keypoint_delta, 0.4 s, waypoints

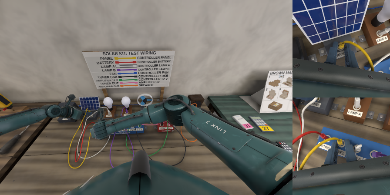R -249 516 316, -36 77 53, 84 1 55, 19. L -390 514 421, 29 76 58, 89 0 -45, 19. Base. Camera 568, 0 67 75, 100 0 0

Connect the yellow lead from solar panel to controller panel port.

R528445491499506491504502501 L491459481500501498500501498 B500500500
